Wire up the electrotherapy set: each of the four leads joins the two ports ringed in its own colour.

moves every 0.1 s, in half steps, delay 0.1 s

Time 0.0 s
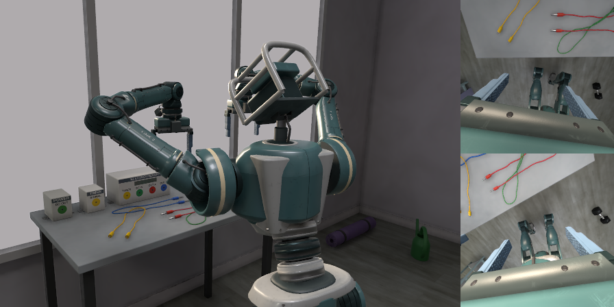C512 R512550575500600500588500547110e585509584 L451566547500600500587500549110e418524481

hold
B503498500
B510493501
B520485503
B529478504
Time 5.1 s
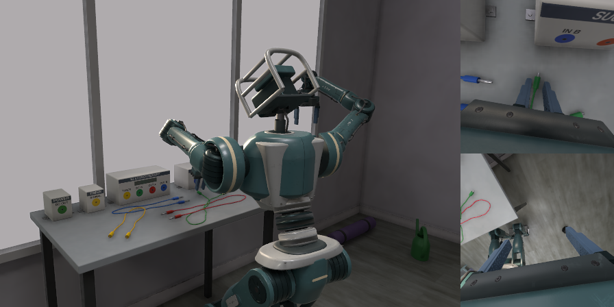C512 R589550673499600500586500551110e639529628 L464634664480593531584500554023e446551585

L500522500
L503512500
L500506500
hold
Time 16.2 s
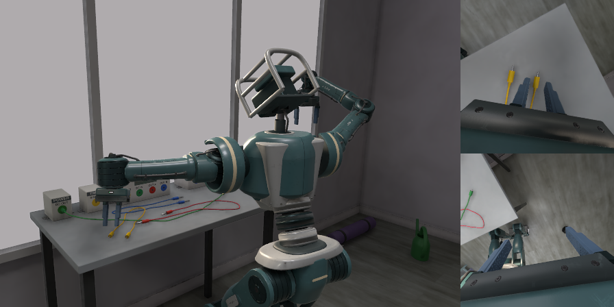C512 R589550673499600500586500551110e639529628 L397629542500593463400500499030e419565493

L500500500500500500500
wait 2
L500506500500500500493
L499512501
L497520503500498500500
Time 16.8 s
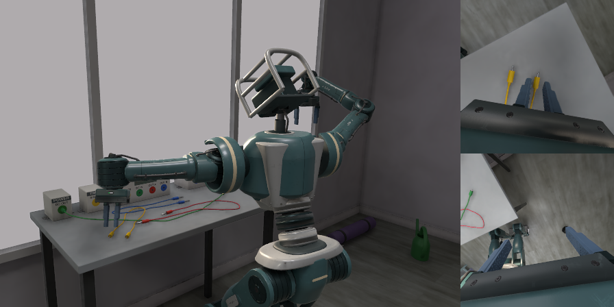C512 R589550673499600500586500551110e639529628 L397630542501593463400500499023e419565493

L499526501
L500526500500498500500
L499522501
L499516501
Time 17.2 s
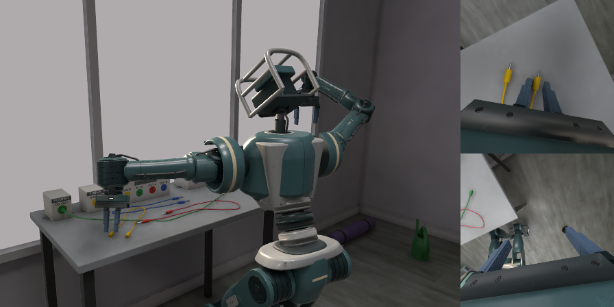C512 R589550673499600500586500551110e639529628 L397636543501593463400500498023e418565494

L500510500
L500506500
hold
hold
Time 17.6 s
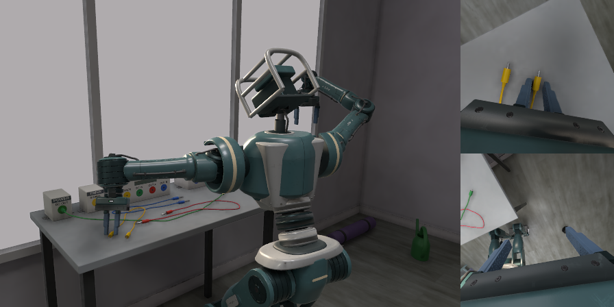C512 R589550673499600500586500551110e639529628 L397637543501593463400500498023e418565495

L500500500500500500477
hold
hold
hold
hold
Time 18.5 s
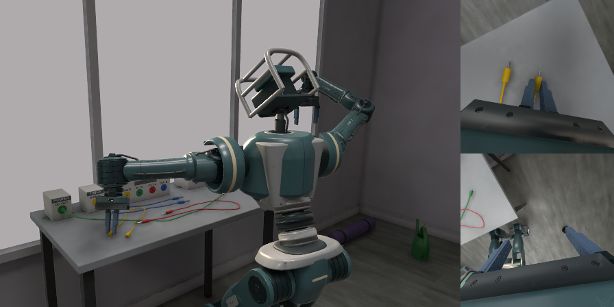C512 R589550673499600500586500551110e639529628 L396635543501593463400500498011e418565495

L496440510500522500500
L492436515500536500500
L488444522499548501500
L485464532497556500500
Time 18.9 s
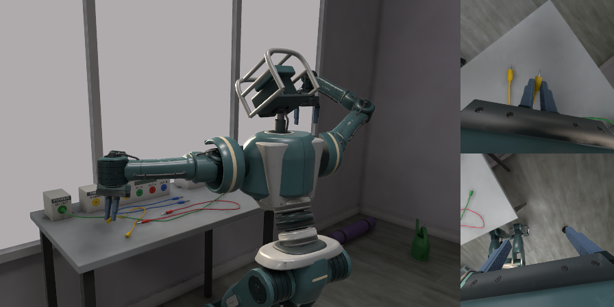C512 R589550673499600500586500551110e639529628 L395622546491593464403500524012e418564494

L481482539500560500500
L478494542500560500500e495488517
L477498547500560500500e494486519
L477500547500560500500e495490514
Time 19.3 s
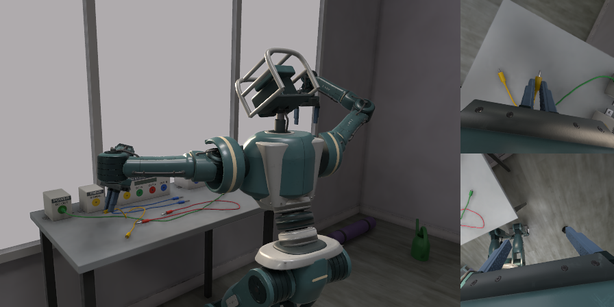C512 R589550673499600500586500551110e639529628 L390619556476593471424501565011e417561499

L476502545501562501500
L476500545501562501500
L477500547500560500500
L477500547500560500500
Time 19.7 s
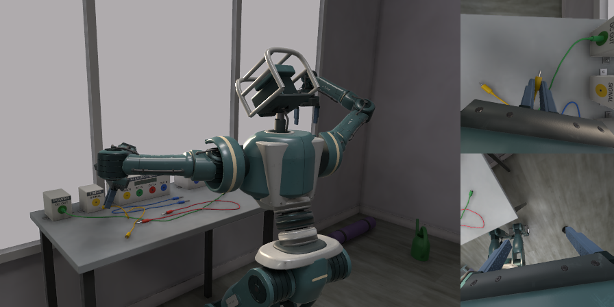C512 R589550673499600500586500551110e639529628 L384620567465593487467501594011e416561501

L477500547500560500500
L478498545500560500500
L477498547500562500500
L477500547501562501500e500494503
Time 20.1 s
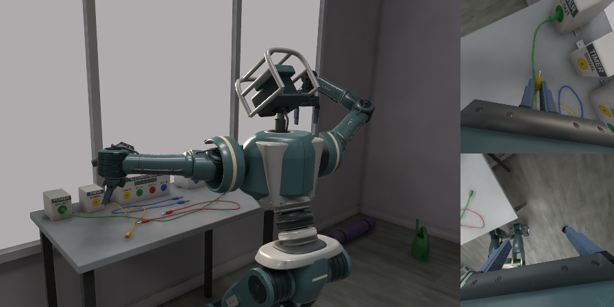C512 R589550673499600500586500551110e639529628 L379620578463593504513501599011e415561503

L478502545503560500500e499492507
L478510542500560500500
L478522539500560500500
L479534535501556501500
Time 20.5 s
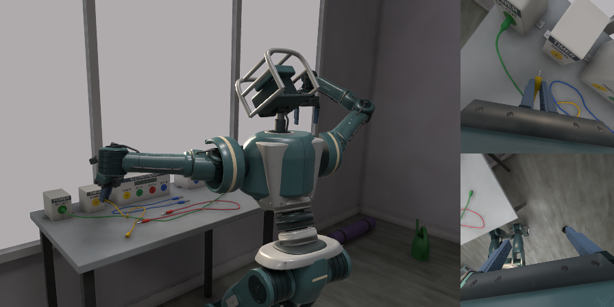C512 R589550673499600500586500551110e639529628 L374623587469593520555500584011e415560505

L483538528501550501500
L488532519500536500500
L493522510500522500500
L497510506500512500500
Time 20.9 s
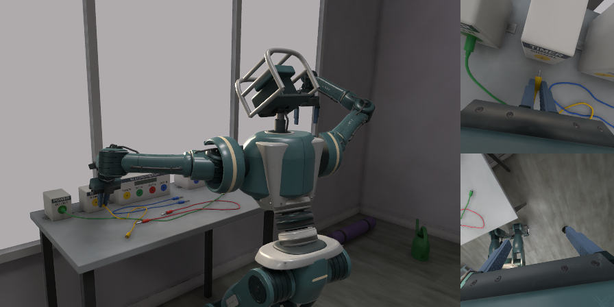C512 R589550673499600500586500551110e639529628 L372629590474593527572500569011e414561508

hold
hold
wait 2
L493498505
L486498509
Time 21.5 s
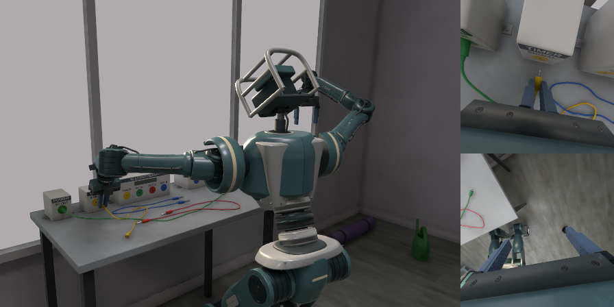C512 R589550673499600500586500551110e639529628 L372629591475593528574500567011e414561509

L482498514
L478498515
L482498514
L488500511
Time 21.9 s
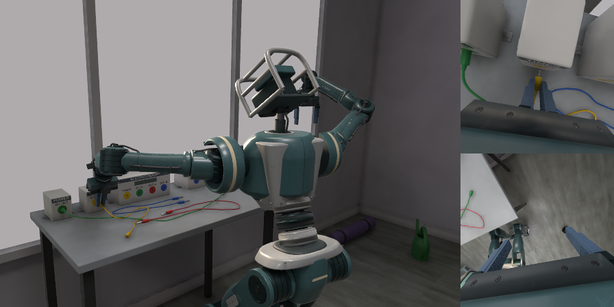C512 R589550673499600500586500551110e639529628 L368629594475593527574500568011e413561513

L493500507
L495500506
L496500504501500501500
hold
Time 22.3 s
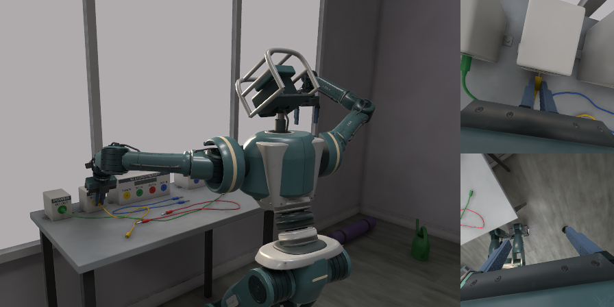C512 R589550673499600500586500551110e639529628 L367629594475593527574500568011e413561514

hold
L493498510503500503500
L490496518506500505500e499492510
L486494522507500507500
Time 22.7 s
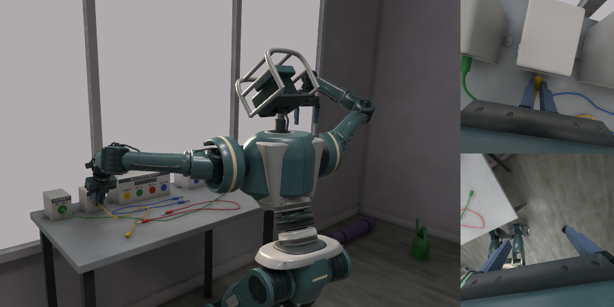C512 R589550673499600500586500551110e639529628 L366629595474593528574500568011e413560515

L483492528509502505500
L480490531509502505500
L480490531
L480492531
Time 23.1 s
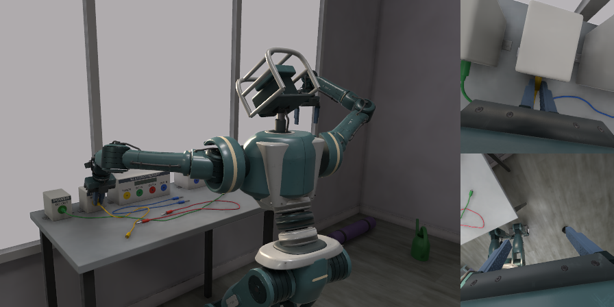C512 R590550673499600500586501551110e639529628 L365629596475593527574500568011e413560517

hold
hold
L491496513506500505500
L501500499503500503500
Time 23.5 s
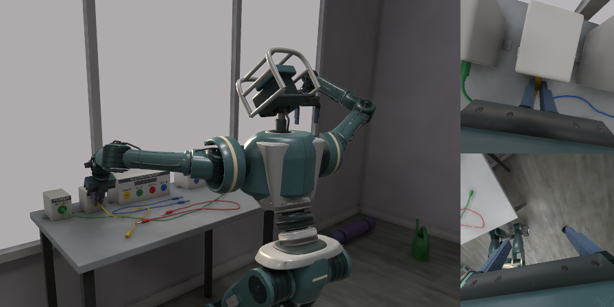C512 R590550673499600500586500551110e639529628 L365629596475593527574500568011e413560517

L504500498501500501500
hold
L504500501
hold
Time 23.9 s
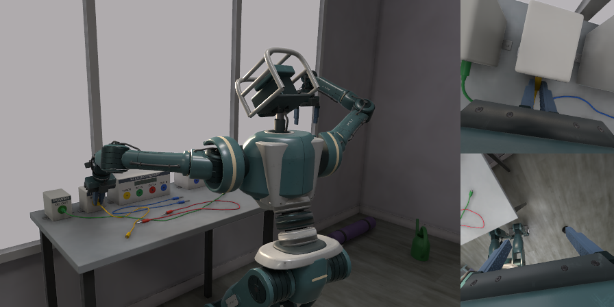C512 R589550673499600500586500551110e639529628 L365629596474593527573501568011e413560516

L500500500500500500500
hold
hold
hold
L500500500
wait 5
Le498520496
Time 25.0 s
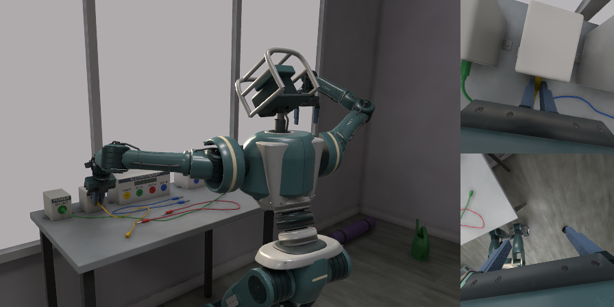C512 R589550673499600500586500551110e639529628 L365629596474593527573501568011e413560516

L501500501501500499500e498530493
L503502500e498528493
Re500502500 Le501526496
Le501526499
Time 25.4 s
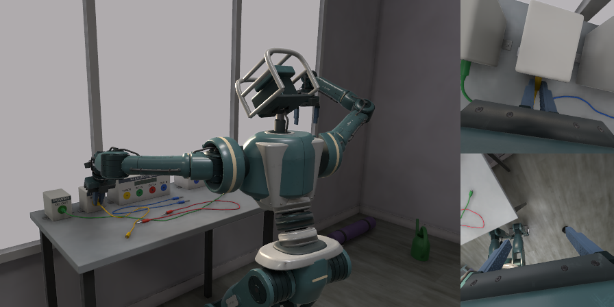C512 R589550673499600500586500551110e639529628 L365629596474593528573500568011e413567515

Le501526499
Le501524499
L503504500e503526497
Le501526501
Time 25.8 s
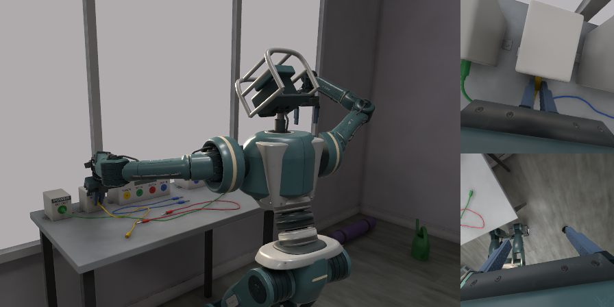C512 R589550673499600500586500551110e639529628 L365629596474592528573500568011e413572514

Le503528500
L504504501499502499500e504530501
Le504530504
Le506530503
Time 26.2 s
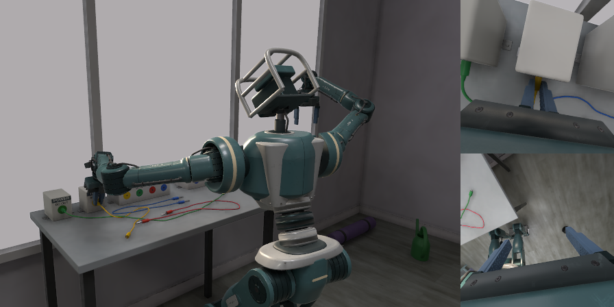C512 R589550673499600500586500551110e639529628 L365628596473592528573501568011e414578515

Le506532505
L506506500e506532505
Le507534507
Le508534510
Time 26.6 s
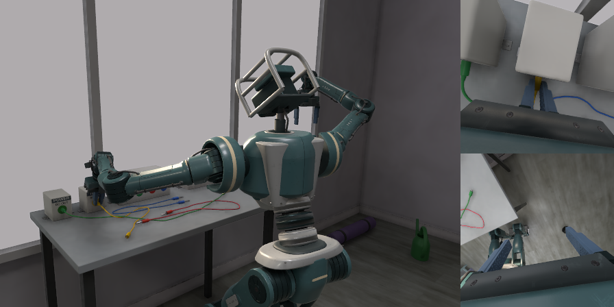C512 R589550673499600500586500551110e639529628 L365628596473592528573501568011e415585516

L506506500500502497519e507528507
L508506497e504516501
hold
hold
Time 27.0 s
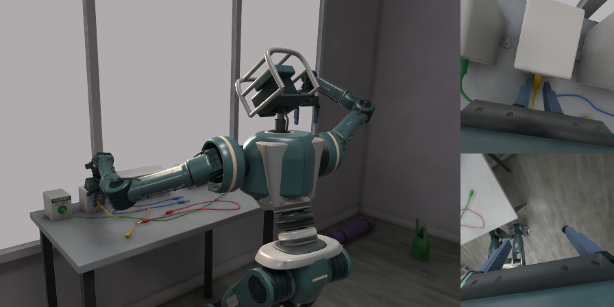C512 R589550673499600500586500551110e639529628 L366629595474592528574500568030e416589516

hold
hold
L501494499
L504484496500498500500
L509472490499492499500
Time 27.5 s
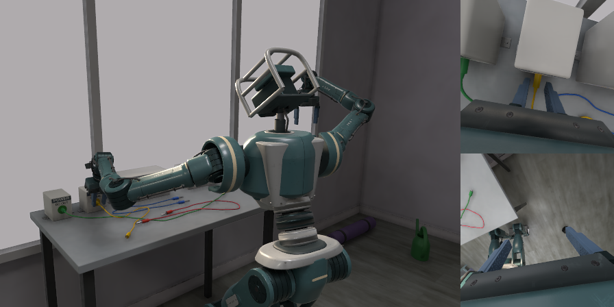C512 R589550673499600500586500551110e639529628 L366627595474593528573500568030e416588515

L516462482499482499500
L524464473499468499500
L532476461497454497500
L537488456498444496500
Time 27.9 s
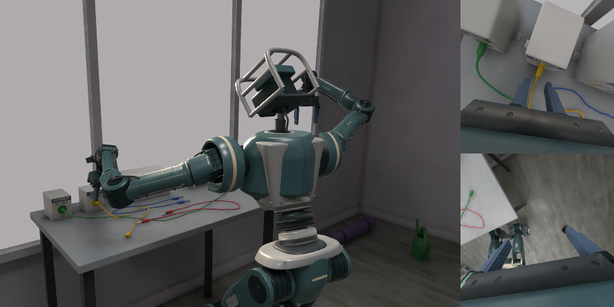C512 R589550673499600500586500551110e639529628 L371620589469593520556500583030e416585511

L540496453498438496500e501484472
L540500453498436496500e501484474
L540500453498436496500e502490483
L541502451497436495500
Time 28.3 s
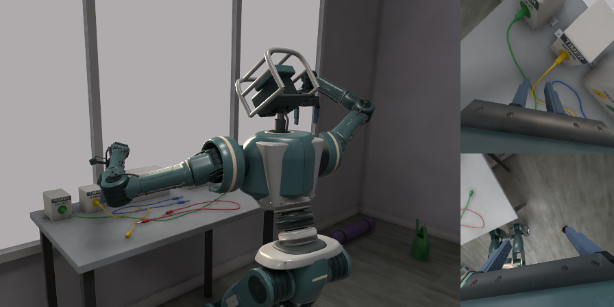C512 R589550673499600500586500551110e639529628 L381620577466594502505500600030e416582505

L541502451500436494500
L543500452500436494500
L543500452500436494500
L541500451501436496500
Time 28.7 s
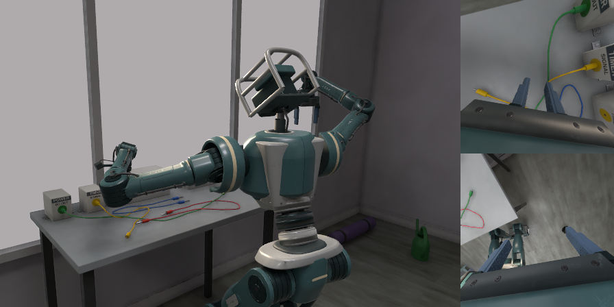C512 R589550673499600500586500551110e639529628 L390620568471595489464500593030e417581502

L541500451501436496500
L541500451501436496500
L541500451501436496500
L541500451500436497500
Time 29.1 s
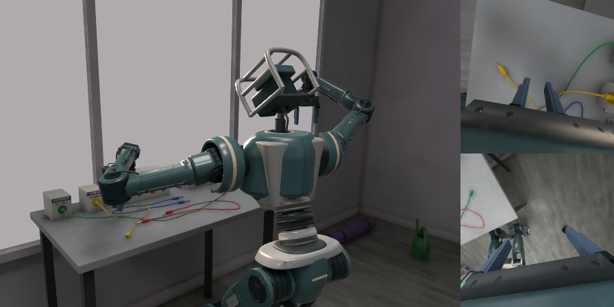C512 R589550673499600500586500551110e639529628 L399620557481596478424500565030e418576496

L540500453501436499500
L539506454503436497500
L539512457504436498500
L529514467503448500500
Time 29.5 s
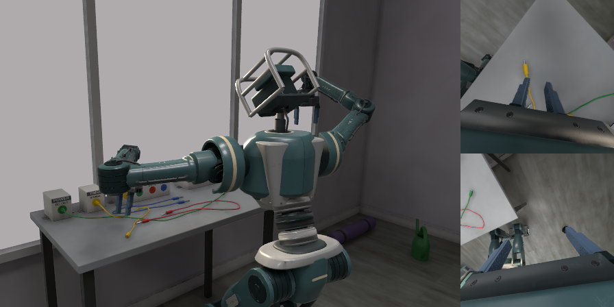C512 R589550673499600500586500551110e639529628 L408621547494596474403500523030e421564487

L515512484501470499500
L505510494501486499500
L503510494501490499500
L502508480501486499500e511454494
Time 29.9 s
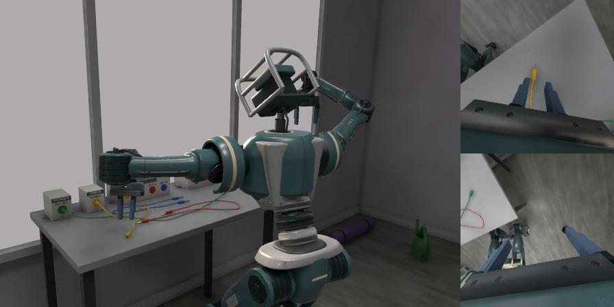C512 R589550673499600500586500551110e639529628 L410623544499597475400500506030e423559485

L497506476501484499500e517404502
L500504492501490501500e515378535
L505506512500496503500e508386566
L509510514500496500500e508412566
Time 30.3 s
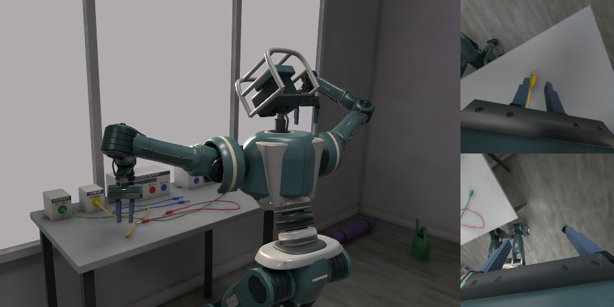C512 R589550673499600500586500551110e639529628 L410625543500597475400500498030e426536492

L506510503501492499500e511432556
L501508496500490500500e516440552
L503510494500488500500e516450552
L504516496501484501500e513460549
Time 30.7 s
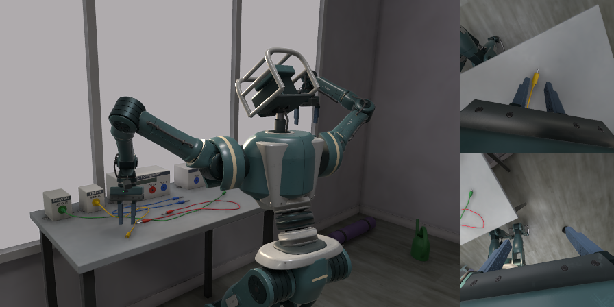C512 R589550673499600500586500551110e639529628 L412627543503597475400500491030e428522504

L501514496501486501500e508474536
L500506497e502490515
Le501498501
hold
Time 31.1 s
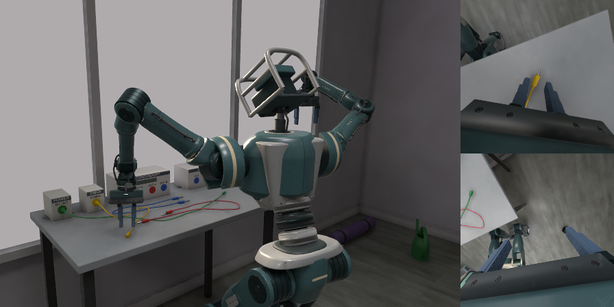C512 R589550673499600500586500551110e639529628 L412629542504597476401500485030e429519509

hold
L500500500500500500493
L500506500
L501512501e496502510
L501520501e496500523
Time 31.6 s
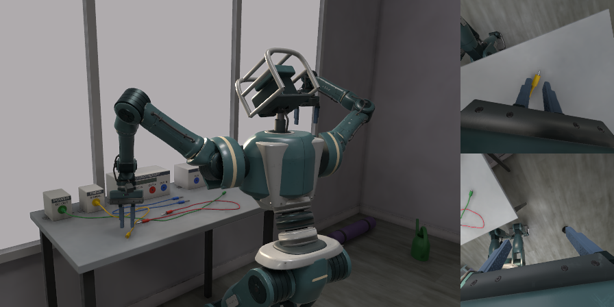C512 R589550673499600500586500551110e639529628 L412630542504597476401500485023e429520510

L501526501e493500532
L500526500e493502532
L500524500e494502527
L500516500e495504517
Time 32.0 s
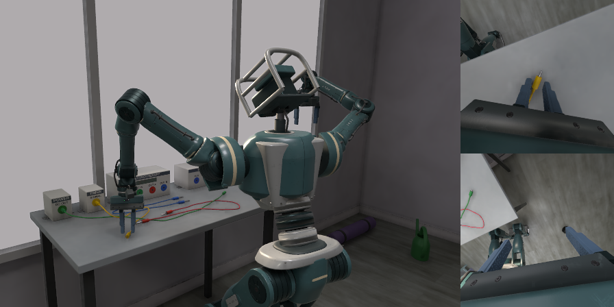C512 R589550673499600500586500551110e639529628 L412636542504597476401500485023e428520517

L499510501e496502510
hold
hold
hold
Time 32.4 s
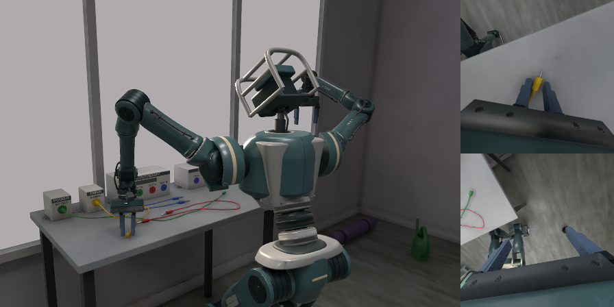C512 R589550673499600500586500551110e639529628 L412637542504597476401500485023e427520518

L500500500500500500476
hold
hold
hold
hold
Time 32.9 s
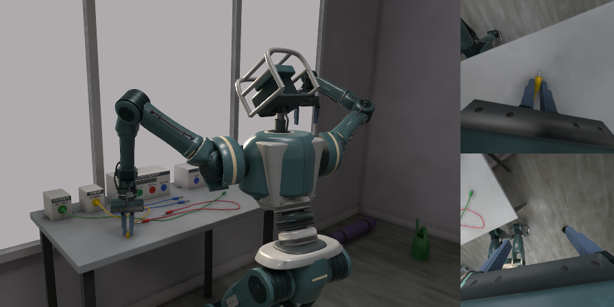C512 R589550673499600500586500551110e639529628 L412637542504597476401500485011e427520518

hold
hold
hold
L500490500
L500476503500502500500
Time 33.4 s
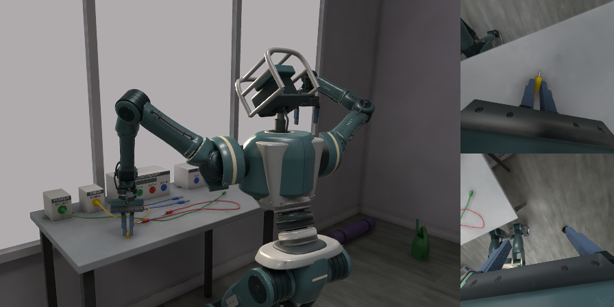C512 R589550673499600500586500551110e639529628 L412636542504597476401500485011e427520518

L499454507500512500500
L498438514500524500500
L497436524500540500500
L496446534500552500500e510494474
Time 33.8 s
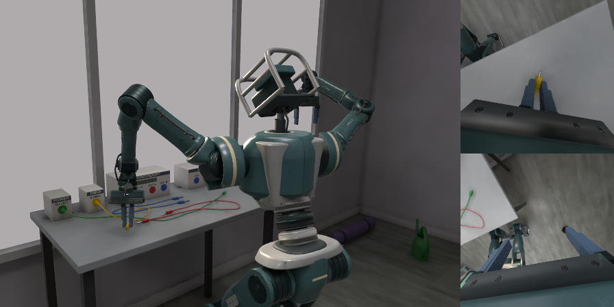C512 R589550673499600500586500551110e639529628 L412626545500597476400500498011e432514513

L490466547500558500500e495510488
L488484559500562500500e485516511
L488494567500564500500e474528514
L487498569501564501500e474528520
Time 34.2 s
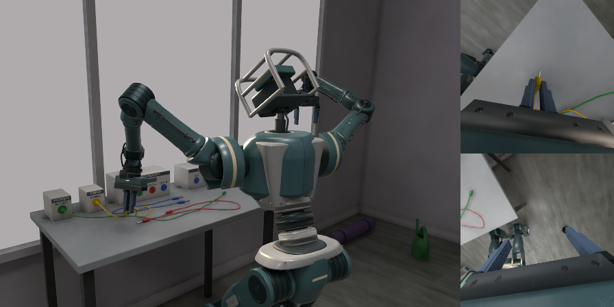C512 R589550673499600500586500551110e639529628 L410619556490597478410501543011e430518513

L484500569501562501500e482520529
L485500570501562501500
L487500572501562501500
L487500569500564500500
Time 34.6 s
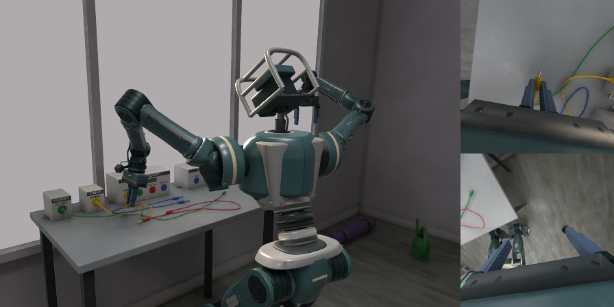C512 R589550673499600500586500551110e639529628 L406620574480597486445500583011e426522521

L487500569500564500500e484522526
L485500570501564501500e481530518
L485500570501562501500
L485498570501562501500
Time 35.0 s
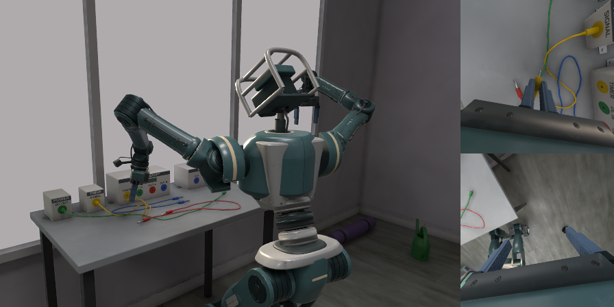C512 R589550673499600500586500551110e639529628 L404620587476597496485501599011e423527527

L485498570501564501500
L487500569500564500500
L485508565500564500500
L485518559501564501500
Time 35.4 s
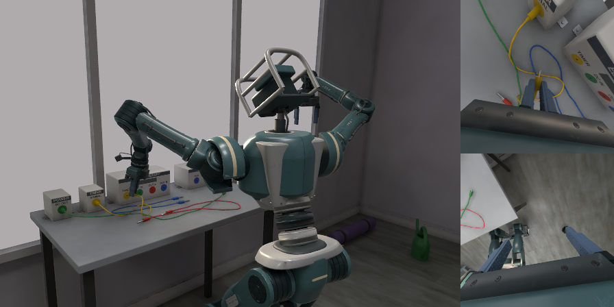C512 R589550673499600500586500551110e639529628 L401620603477597507532501595011e421531533

L486530549501560501500
L488538537501552501500
L491532525501538501500
L494522513500524500500e499510513
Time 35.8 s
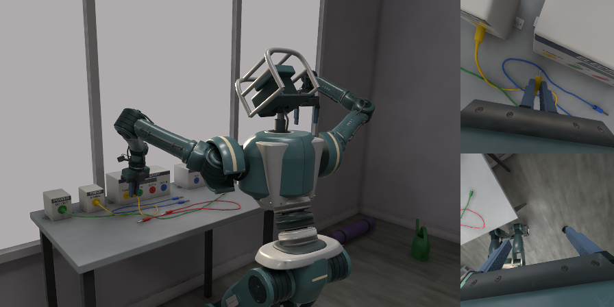C512 R589550673499600500586500551110e639529628 L398627613482597516568500573011e419538538

L497510506
L501502501500502500500
hold
L499500499
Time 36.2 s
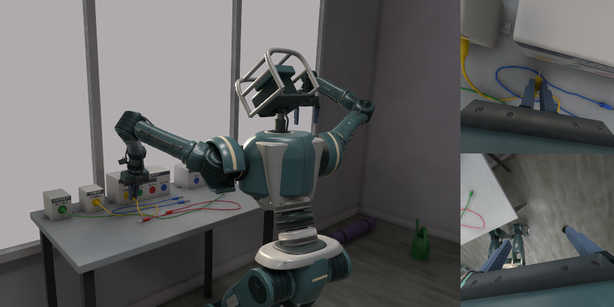C512 R589550673499600500586500551110e639529628 L398629614484597518574500568011e419538539

hold
hold
hold
hold
L495500506
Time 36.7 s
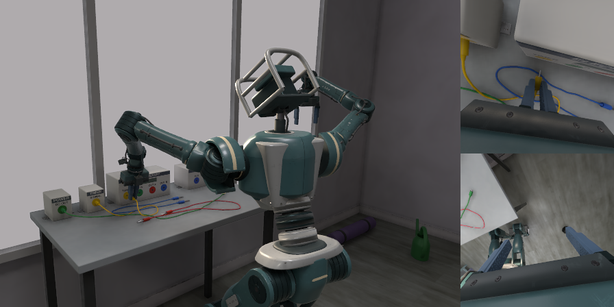C512 R589550673499600500586500551110e639529628 L398629614484597518573500568011e419538539

L489500512
L485502516
L484502518
L487500515
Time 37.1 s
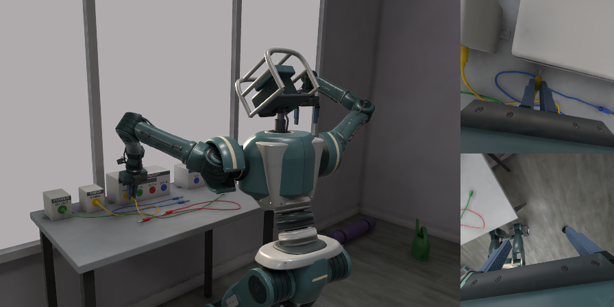C512 R589550673499600500586500551110e639529628 L395629617484597517573500568011e419540542

L489498512
L493500507
L496500504
L497500503
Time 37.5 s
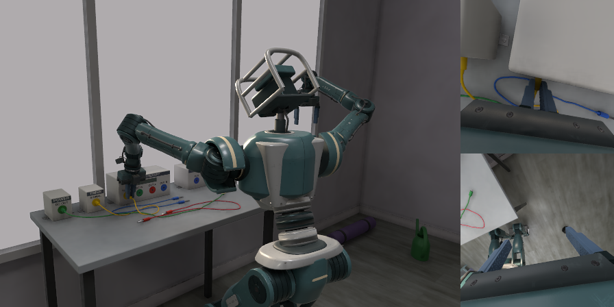C512 R589550673499600500586500551110e639529628 L393629618484597517573500568011e419541544

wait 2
L492498509503500503500
L488496513506500505500
L484494518507500507500
L480490522509500505500
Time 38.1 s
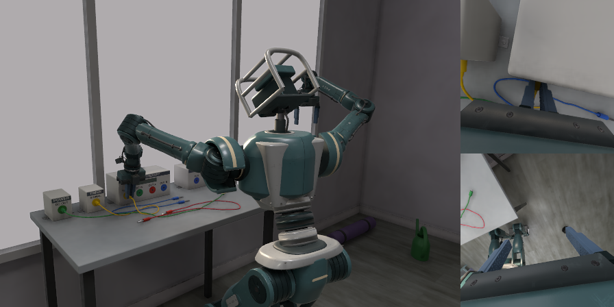C512 R590550673499600500586500551110e639529628 L392629620483597519573500568011e419542544

L476490527509500505500
L477490525
L477490525
hold
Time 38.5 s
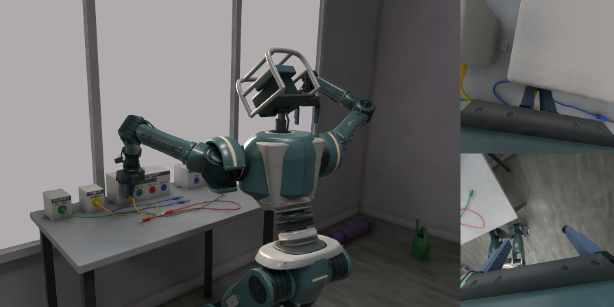C512 R590550673499600500586501551110e639529628 L392629620484597518574500568011e419543546

hold
L491494510506500505500
L501498499501500501500
L503500497
